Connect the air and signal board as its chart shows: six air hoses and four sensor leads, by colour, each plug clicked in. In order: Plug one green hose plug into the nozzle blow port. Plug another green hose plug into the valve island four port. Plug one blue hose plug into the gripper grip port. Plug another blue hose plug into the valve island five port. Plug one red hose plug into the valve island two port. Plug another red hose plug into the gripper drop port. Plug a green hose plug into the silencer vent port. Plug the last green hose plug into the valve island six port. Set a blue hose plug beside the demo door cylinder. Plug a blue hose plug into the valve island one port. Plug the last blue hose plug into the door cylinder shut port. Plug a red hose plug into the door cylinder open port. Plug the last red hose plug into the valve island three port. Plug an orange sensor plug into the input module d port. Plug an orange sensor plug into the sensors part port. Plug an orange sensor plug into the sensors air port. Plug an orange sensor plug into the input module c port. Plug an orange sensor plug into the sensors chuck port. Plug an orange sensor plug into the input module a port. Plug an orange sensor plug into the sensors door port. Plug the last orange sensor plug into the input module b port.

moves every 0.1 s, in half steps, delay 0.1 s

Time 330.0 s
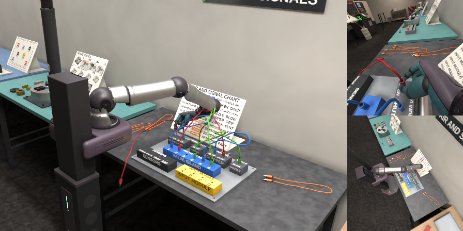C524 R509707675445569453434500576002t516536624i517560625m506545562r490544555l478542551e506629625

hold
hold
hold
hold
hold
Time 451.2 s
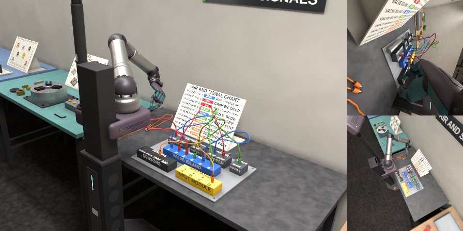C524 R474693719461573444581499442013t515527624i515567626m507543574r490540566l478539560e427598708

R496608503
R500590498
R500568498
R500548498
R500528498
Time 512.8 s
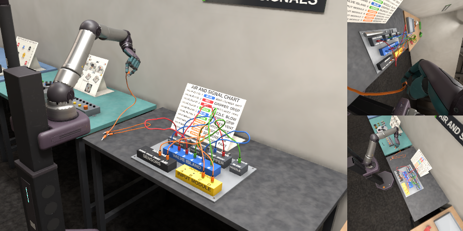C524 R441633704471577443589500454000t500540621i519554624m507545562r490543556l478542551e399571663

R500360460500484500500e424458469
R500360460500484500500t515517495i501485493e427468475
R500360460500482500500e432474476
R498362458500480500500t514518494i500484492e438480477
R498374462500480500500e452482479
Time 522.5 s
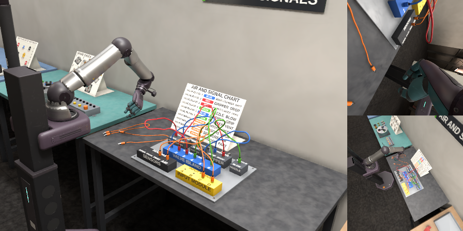C524 R439689680426566484538520410013t515527625i515567625m507544574r490540566l478539559e439589648

R470614478470504486500
R481612485478502491500
R491598491487500496500
R495582495
R497560496e515558508
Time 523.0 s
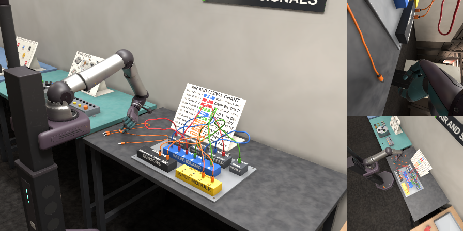C524 R434711676431567474536500407013t515527625i515567625m507544574r490540566l478539559e440606659

R499542496e516544500
R500524498
hold
hold
hold
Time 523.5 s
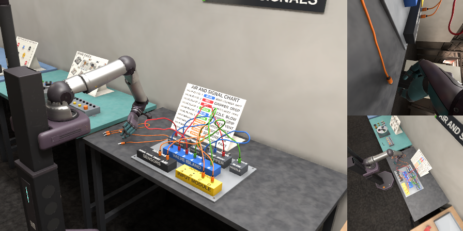C524 R434719676431567473536500407013t515527625i515567625m507544574r490540566l478539559e442614660

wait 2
R502512498497500505500t500503500i500499500
R502528500496500511500t500507498i500494498m500500499r500500499l501500499
R504542499492498515500t500502500i500499500m499500500r500500501l501500500
R504546499493498517500i499500500
R502542498494498513500r500500501
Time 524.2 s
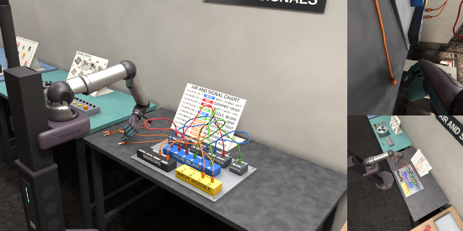C524 R434723676427562471537500407008t515531624i515564625m506544574r490540566l479539559e443620661

R500536498t500499500
R500526498
R500518498
R500510498
hold
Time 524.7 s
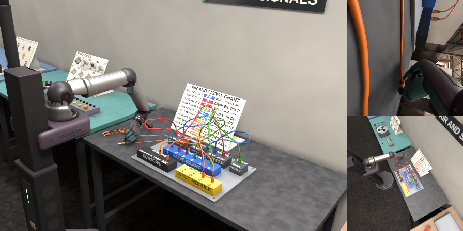C524 R434730676425558469537499407010t515529624i515565625m506544574r490540566l479539559e443630663

hold
Rt500505500i500496500
Rt501505500
Rt501505500i501496500
Rt501505500i501495500
Rt501505500
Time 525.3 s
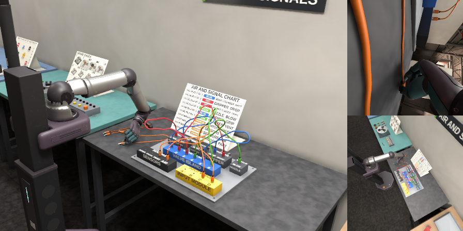C524 R434730676425558469537499407004t514533625i515562625m506544574r490540566l479539559e443630663

Rt500501499i500498499
Rt501507497i501493497m500500499r500500498l500500499
Rt501513495i502487495m501500497r500500497l500500497
Rt501510497i501491497r500500497
Rt501507498i501494498m500500497r500500497l501500497
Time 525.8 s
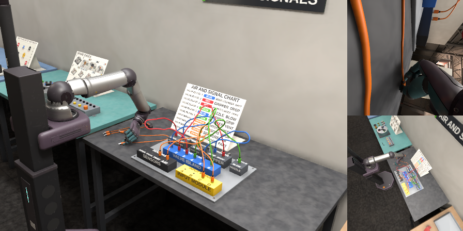C524 R434730676425558469537499407001t515536624i516560625m506544573r490540565l479539558e443630663

Rm500500497r500500497
Rm500500497r500500497l501501498
Rm500500497r500500497l500500498
hold
Rm500500497r500501498l500501498
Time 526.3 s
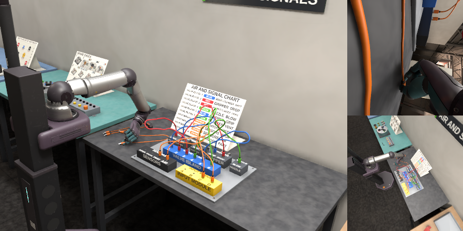C524 R434730676425558469537499407002t515536624i516560625m507544569r491540560l479540554e443630663

hold
Rm500500497r499501498
R498500498
Rr499501499l500501499
hold
Rt501508498i501492498m500500499r500502499
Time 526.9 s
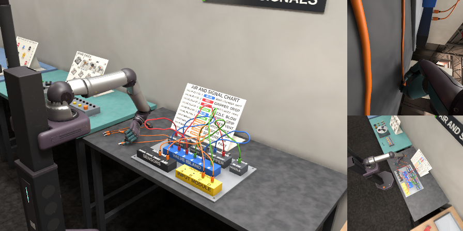C524 R434730676425558469537499407002t515536624i516560625m507544564r490541557l479541552e443630663

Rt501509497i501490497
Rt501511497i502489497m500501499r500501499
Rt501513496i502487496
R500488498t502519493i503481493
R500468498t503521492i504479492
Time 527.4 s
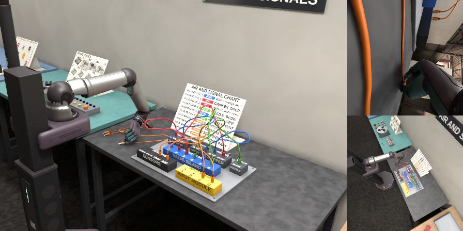C524 R434730676425558469537499407001t515536624i516560625m507545563r490543556l479542551e442630663

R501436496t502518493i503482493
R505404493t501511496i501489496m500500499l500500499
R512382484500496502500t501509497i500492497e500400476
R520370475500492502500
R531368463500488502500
